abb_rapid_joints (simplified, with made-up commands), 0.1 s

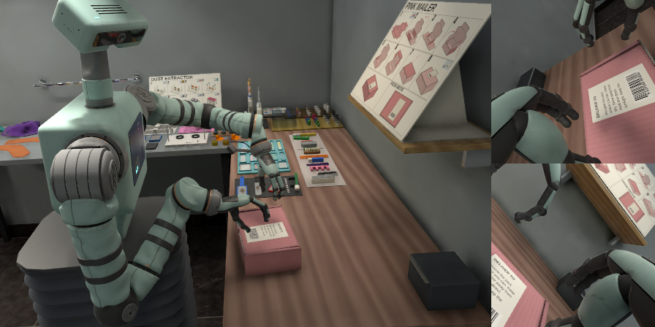R joints 1 6 -50 133 -21 -92 64, 366 -50 139, 53 -7 -85, 85 3 53, 43, tips 13 9 105, 18 66 105, 3 65 105. L joints 52 54 -50 118 87 -74 28, 423 96 145, -1 3 -100, -49 87 3, 50, tips 13 -9 105, 18 -71 105, 3 -71 105. Torso joints 297. Base. Camera 282 -931 688, 7 92 -40, 99 -10 -6
T_ROB_R: MoveAbsJ [1.3,5.5,-49.8,133.3,-21.5,-91.7,63.9], v10, fine, tool0;
T_ROB_R: g_MoveTo 43.1;
T_ROB_R: Set_thumb [12.5,9.4,104.7];
T_ROB_R: Set_index [17.9,65.7,105.3];
T_ROB_R: Set_middle [3.2,64.7,105.3];
T_ROB_L: MoveAbsJ [52.2,53.5,-50.5,118.2,87.5,-74.2,28.5], v10, fine, tool0;
T_ROB_L: g_MoveTo 49.7;
T_ROB_L: Set_thumb [12.6,-8.8,104.7];
T_ROB_L: Set_index [18.0,-71.1,105.3];
T_ROB_L: Set_middle [3.3,-71.1,105.2];
Set_torso [296.6];
Set_base [0.0,0.0,0.0];

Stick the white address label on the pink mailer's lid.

T_ROB_R: MoveAbsJ [0.1,17.3,-46.2,138.7,-25.6,-81.2,70.0], v500, fine, tool0;
T_ROB_R: g_MoveTo 68.7;
T_ROB_R: Set_thumb [12.4,-2.0,104.9];
T_ROB_R: Set_index [17.9,80.2,105.3];
T_ROB_R: Set_middle [3.2,80.8,105.3];
T_ROB_L: MoveAbsJ [50.2,62.7,-46.0,120.4,96.0,-72.6,21.7], v400, fine, tool0;
T_ROB_L: g_MoveTo 70.3;
T_ROB_L: Set_thumb [12.7,1.9,104.6];
T_ROB_L: Set_index [18.0,-80.4,105.8];
T_ROB_L: Set_middle [3.2,-80.8,105.6];
Set_base [-0.1,0.0,0.0];
